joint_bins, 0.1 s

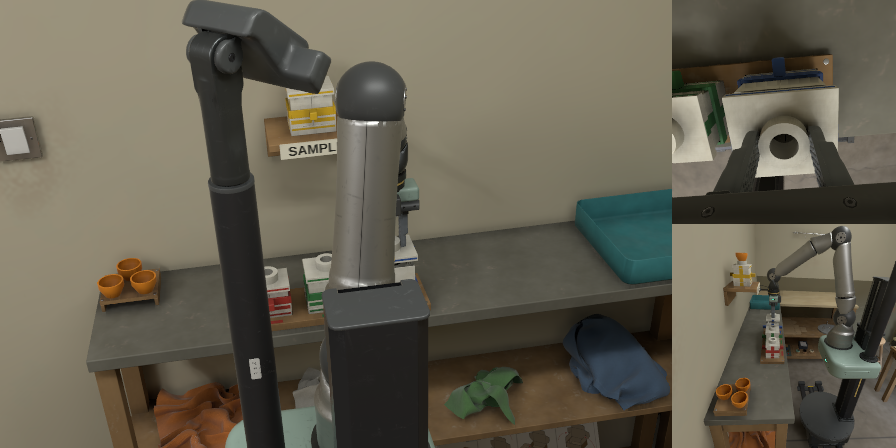R joints 35 10 20 118 -4 53 -14, 429 -123 137, 0 0 -100, 0 -100 0, 41. Torso joints 476. Base. Camera -904 127 936, 87 -10 -49, -14 -99 -6

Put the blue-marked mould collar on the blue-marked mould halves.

128 130 128 129 127 125 129 75 128 128 128 128
